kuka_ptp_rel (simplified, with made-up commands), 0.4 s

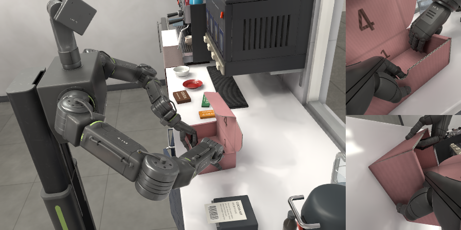R joints 69 45 -96 97 86 -29 -57, 517 -94 901, 41 4 -91, -9 100 0, 6, tips 11 33 102, 17 51 104, 3 52 104, -10 52 101, -23 53 92. L joints 51 40 -85 124 18 -66 92, 420 19 922, -2 -34 -94, -99 10 -2, 0, tips 14 -35 103, 19 -46 105, 3 -44 104, -10 -42 102, -24 -43 92. Torso joints 798. Base. Camera 315 -1042 1725, 4 86 -51, 99 -10 -8

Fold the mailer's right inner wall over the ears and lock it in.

R: PTP_REL {A1 0.46, A2 0.19, A3 0.19, A4 0.40, A5 0.01, A6 -0.49, A7 0.35}
R: GRIP(0.0)
R: SET_thumb({thumb_x 4.8, thumb_y 26.8, thumb_z -20.0})
R: SET_index({index_x 0.0, index_y -15.7, index_z -6.3})
R: SET_middle({middle_x 0.0, middle_y -8.6, middle_z -3.9})
R: SET_ring({ring_x 0.0, ring_y -3.9, ring_z -0.9})
R: SET_little({little_x -0.2, little_y -2.4, little_z -0.2})
L: PTP_REL {A1 -0.54, A2 -0.44, A3 1.02, A4 0.96, A5 -0.96, A6 -3.20, A7 2.62}
L: SET_thumb({thumb_x 4.4, thumb_y -14.2, thumb_z -12.8})
L: SET_index({index_x -1.5, index_y 11.3, index_z -8.1})
L: SET_middle({middle_x 0.7, middle_y 4.3, middle_z -3.3})
L: SET_ring({ring_x 0.3, ring_y 3.1, ring_z -1.0})
